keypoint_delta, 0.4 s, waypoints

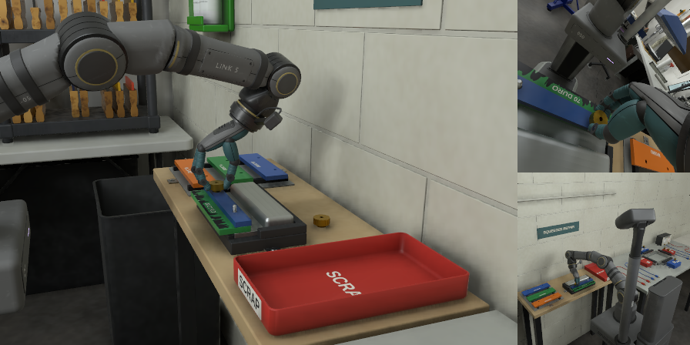R -74 280 910, 0 100 0, -100 0 -2, 19, tips 14 24 104, 20 55 105, 5 56 105. Base. Camera 342, 0 27 96, 100 0 0

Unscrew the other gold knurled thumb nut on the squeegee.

R499500500500500481500500520t500498501i500503500m500503501 B500500500
